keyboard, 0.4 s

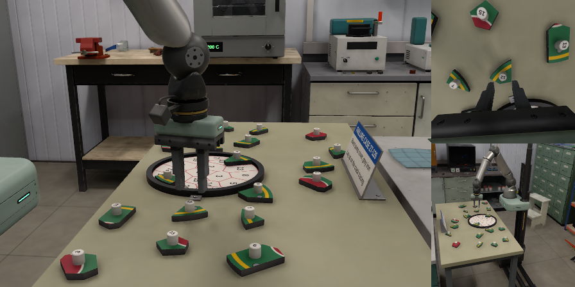R -48 295 759, 0 100 1, -93 0 36, 32. Base. Camera 354, -1 28 96, 100 2 0

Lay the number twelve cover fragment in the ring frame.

> a3 f8 s7 e1
